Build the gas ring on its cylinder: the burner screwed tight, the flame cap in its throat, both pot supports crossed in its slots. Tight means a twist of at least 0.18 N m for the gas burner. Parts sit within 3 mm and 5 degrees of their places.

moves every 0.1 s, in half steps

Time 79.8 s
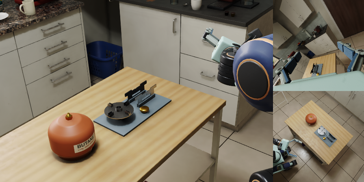C531 R569609503523517596586542472138e596600359

hold
Re509498505
Re520496513
hold
hold
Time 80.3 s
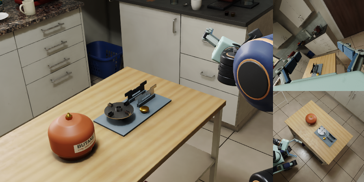C531 R569609503523518596586542472138e599600361

hold
B502500500
B510502501
B524506501
B539510502
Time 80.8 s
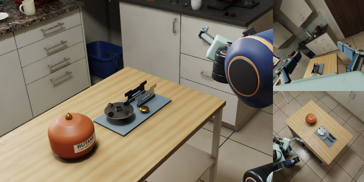C531 R564609507523517596586542472138e596600364

B549512503
B554513503
B554513503
B549511503
B540509503
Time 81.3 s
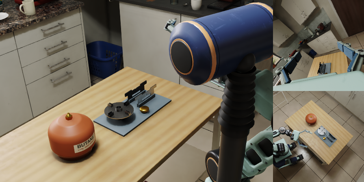C531 R541609528522518596587542473138e575600384

B528507502
B514504501
hold
hold
hold
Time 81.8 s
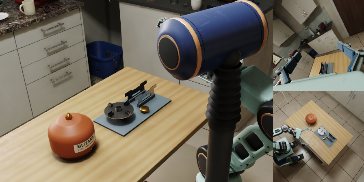C531 R537609531522517596587542473138e569600390

hold
hold
hold
Re516496510
Re527494518
Re530494521
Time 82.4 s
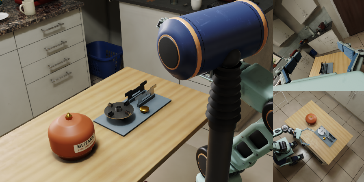C531 R537609531521518596587542473138e572599391

R493508504496500500500e522490527
R478526513487498500500e509480540
R461546526476496501460e510466566
R447560533470494502460e513458594
R440568536465492502460e494458597
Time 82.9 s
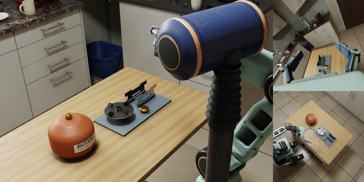C531 R528620537518536592588537469120e577592407

R435572536462492501460
R435572536462492501460
R435572536462492503460
R435572536462490503463e452478584
R437568535463490502500e450484585
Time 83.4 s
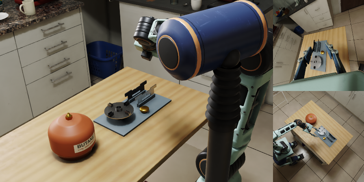C531 R512637546512564576589527464055e565583430

R437570535463492502500e436488578
R439570535465492502500
R437570535463492502500
R437570535463492502500
R437572535463492502500
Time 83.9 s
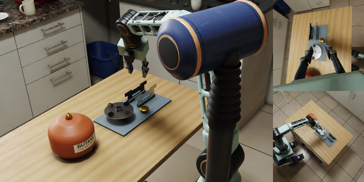C531 R495657556506587549591515462048e542583451

R441570534464492504500
R443570533464492504500
R443574533463492502500
R441578534463490502500
R446580531464492504500
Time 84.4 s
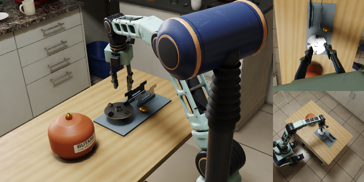C531 R477679566502599513594503467048e521596478

R458574523469494504500
R478562513481496503500
R495544503492498502500
R499524498
R500512500
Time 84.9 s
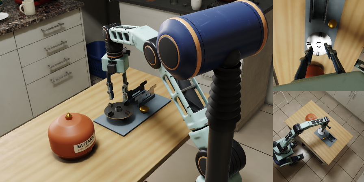C531 R472692568500600499595500469048e515609493

hold
hold
hold
hold
R499526494
R499550489
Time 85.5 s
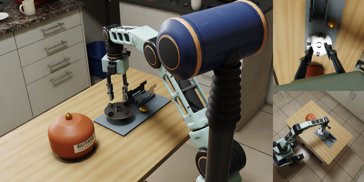C531 R473694568500600500595500469048e515608492

R498550492
R500538496
R500524500
R500514500
hold
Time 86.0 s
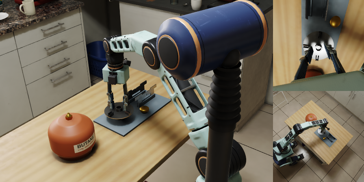C531 R472703567500600500595500469048e514609493

hold
R500500500500500500460
R500500500500500500460
R500500500500500500460
R500500500500500500462
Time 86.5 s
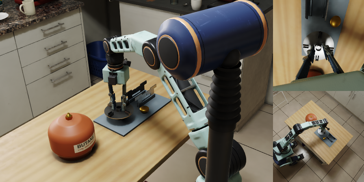C531 R472703567500600500595500469029e514609493

hold
hold
hold
hold
R500482500
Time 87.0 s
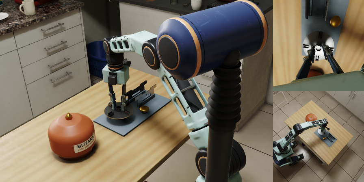C531 R472703567500600500595500469029e514609493

R499464498500498500500
R490446489500492500500e497486481
R477434476500486500500e497482475
R464428462502480499500
R456428451500474500500
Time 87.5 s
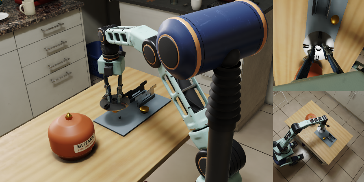C531 R469691563500600500597500476029e514605488

R450430444500472500500
R447430442500470500500
R447434442500472500500
R445436442498472501500
R445438442497472499500
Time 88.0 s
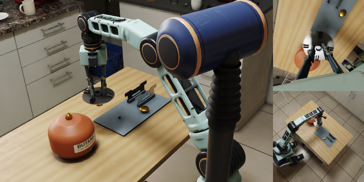C531 R453671546500600501600500506029e512602480

R446442440499472498500
R441446435500472500500
R438452433499472503500
R435470432498472501500
R437488431500472500500
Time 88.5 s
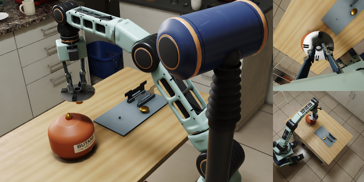C531 R439658531500600500596500529029e506603476

R450506444500476500500
R470516466500486500500
R486518485498492501500
R496514496
hold
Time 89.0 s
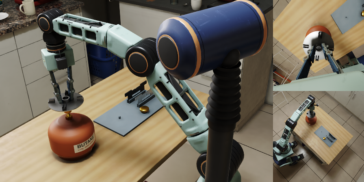C531 R429661520500600500590500544029e502605474

hold
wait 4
R502500499
hold
hold
hold
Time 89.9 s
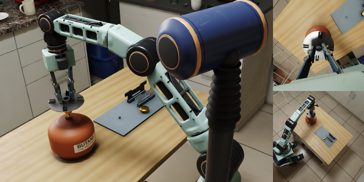C531 R429661520500600500590500544029e503604474

R498502501
R497506504
R499510503
R501510502
R500510500
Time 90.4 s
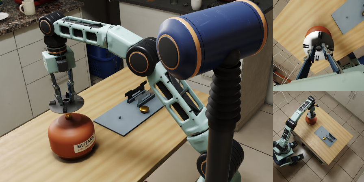C531 R429663521500600500590500544029e503604474

R500510500
R500508500
hold
hold
R500502500500546500500e492502488
R500502500500592500500
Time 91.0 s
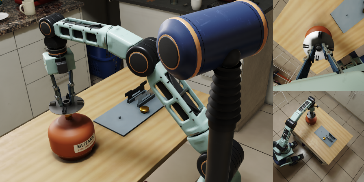C531 R429665521500600500595500531029e502604473

R500502500500608500500
R500502500500610500500
R500502500500608500500
R500502500500610500500
R500500500499610498500
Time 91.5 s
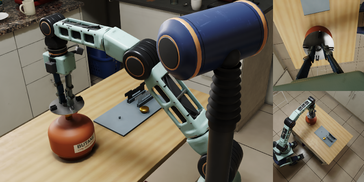C531 R429665521500600500575500434029e500604470

R500500500499606498500
R498500501499608498500
R499500503500610500500e486504485
R499500503500610500500
R501500502502610499500
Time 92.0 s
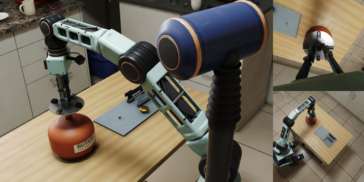C531 R429665521500600499483499401028e497605466

R501500502502610499500
R501500502500608500500
R501500502500608500500
R499500503500610500500
R499500503499608498500
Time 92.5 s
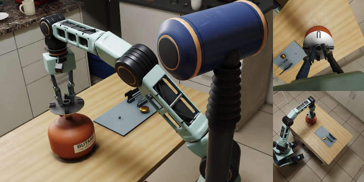C531 R429665521499600500406499465028e495606463

R501498502499608498500
R501498502502608499500e485508483
R501498502502608499500
R501498502502608499500
R501498502501608497500
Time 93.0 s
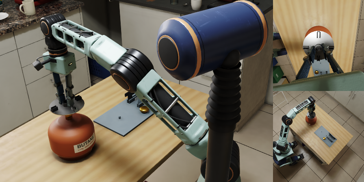C531 R429665521499600500422500563028e492608460

R501498502501608497500
R501498502502608499500
R501498502500610500500
R501498502500600500511
R501498502500564500500
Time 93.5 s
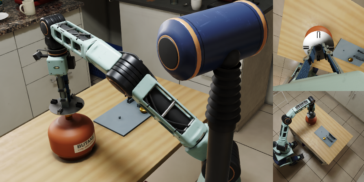C531 R429665521500600500511500599031e489610458

R500500500499522498500
hold
hold
hold
R500500500500456500500e501498497
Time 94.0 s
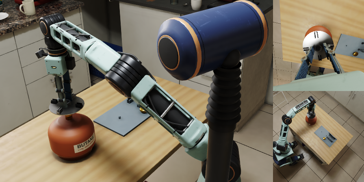C531 R429665521500600500521500598040e489611458

R500500500500412500500
R500500500500394500500
R499500498500394500500
R499500498498396501500
R497500499498396501500
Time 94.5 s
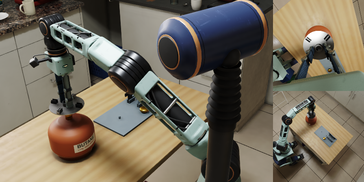C531 R429665520501600500442500582040e491609460

R499500503501396502500
R500500500501394502500e509494505
R502500499500392500500
R500500500500396500500
R500498500500396500500
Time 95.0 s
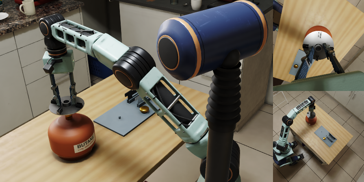C531 R429665521500600500401500486040e494607462

R500500500500396500500
R500500500500396500500
R500500500500396500500
R500500500500394500500
R500500500500396500500
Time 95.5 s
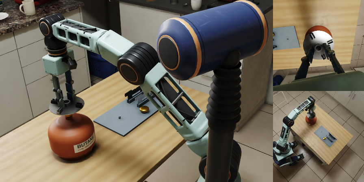C531 R429665521500600500458500409040e497605466

R500500500500394500500e505498506
R500500500500394500500
R500500500500396500500
R500500500500396500500
R500500500500396500500
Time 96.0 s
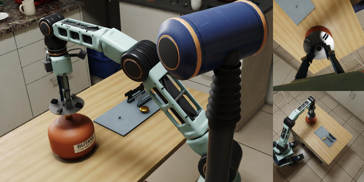C531 R429665521500600500554500416040e499605469

R500500500500396500500
R500500500500396500500
R499500498500396500500
R500500500500396500500
R501498502500402500500e505498506
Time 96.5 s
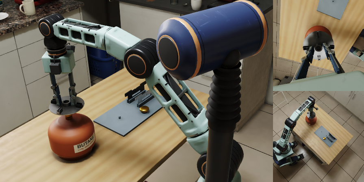C531 R429665521500600500600500499040e501605472

R500498500500440500500
R499500498500478500500
hold
R500500500500500500460
R500500500
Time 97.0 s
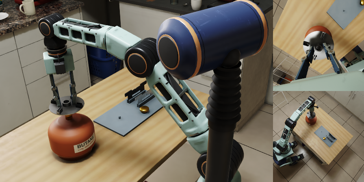C531 R429665521500600500597500526040e502604473

hold
hold
hold
hold
R500500500500508500500
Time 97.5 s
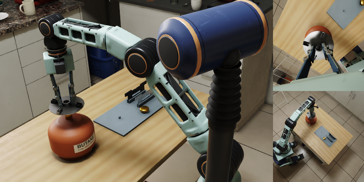C531 R429665521501600500597499526029e502604473

R500500500500546500500
R500500500500588500500
R500500500501608502500
R500500500501608502500
R500500500500610500500
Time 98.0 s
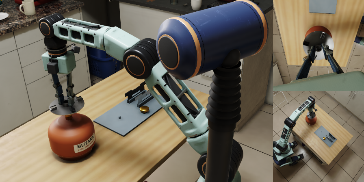C531 R429665521500600500588500453029e501604470

R498500501500612500500
R498500501500608500500e488504484
R500500500500612500500
R500500500500612500500
R498500501500612500500
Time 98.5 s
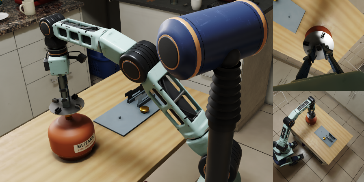C531 R429665521500600500503500400029e498605467

R498500501500610500500
R498500501500610500500
R498500501500608500500
R498500501500612500500
R498500501500612500500e484510486
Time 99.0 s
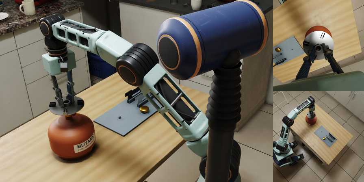C531 R429665521500600500415500447029e496606464

R498500501500610500500
R498500501500612500500
R498502501500608500500
R498502501499610498500
R498502501499610498500
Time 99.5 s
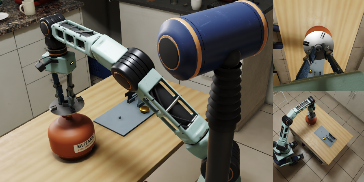C531 R429665521500600500412500547029e492608461

R500500500502610499500
R500500500502610499500
R498500501500608500500e483512488
R498500501500610500500
R498500501500612500500
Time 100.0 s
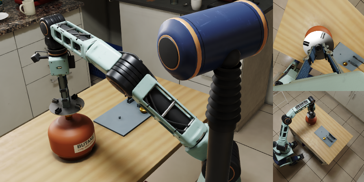C531 R429665521500600500495500600029e489610458

R500500500500604500511
R500500500500564500500
R500500500500522500500
hold
hold
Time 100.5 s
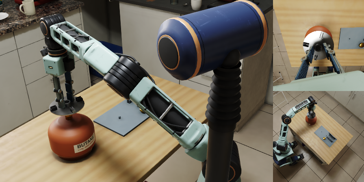C531 R429665521500600500545500589040e488611457

hold
R500500500500452500500
R500500500500406500500
R501500502500390500500
R500500500500392500500e506496508
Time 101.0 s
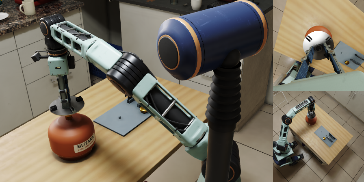C531 R429665521500600500480500598040e490610458

R500500500500390500500
R500500500500390500500
R501500502500392500500
R500500500500390500500
R500500500500388500500
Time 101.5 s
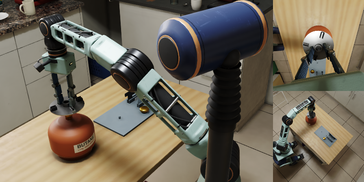C531 R429665521500600500406500533040e492608461

R500500500500388500500
R500500500500390500500
R499498498498390501500
R499500498498390501500e506496508
R500500500500390500500
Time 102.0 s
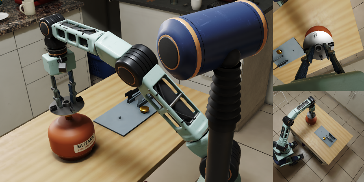C531 R429665521500600500424500435040e495606464

R500500500500392500500
R501500502500390500500
R500500500500390500500
R499500498500390500500
R500500500500392500500
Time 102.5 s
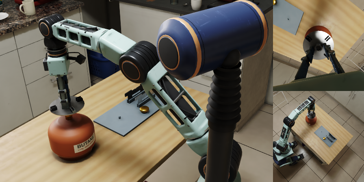C531 R429665520500600500517500402040e498605467

R501500502500388500500
R500500500500390500500e506498508
R500500500498392501500
R500500500498390501500
R501500502501390502500
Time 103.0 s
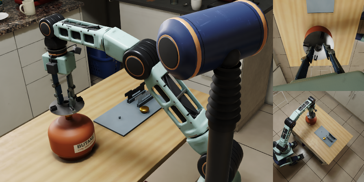C531 R429665521500600500594500465040e500605471

R499498498501390502500
R499498498500396500500
R500500500500438500500
R500502500500478500500
hold
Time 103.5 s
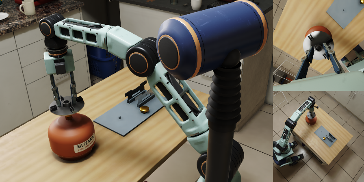C531 R429665521500600500597500524040e502604473

R500500500500500500460
hold
hold
hold
hold
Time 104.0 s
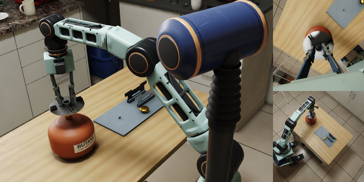C531 R429665521500600500597500524029e502604473

hold
R500500500500508500500
R500500500500546500500
R500500500500588500500e488502486
R500500500500606500500
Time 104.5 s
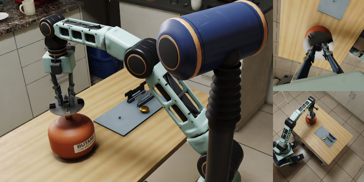C531 R429665521500600500598500480029e501604472

R500500500500612500500
R500500500500612500500
R498500501500608500500
R498500501499608498500
R498500501499610498500
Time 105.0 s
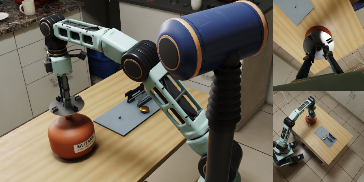C531 R429665521500600500532500405029e499605469

R498500501500612500500
R500500500502610499500
R500500500500612500500e485504483
R500500500500610500500
R500500500500610500500
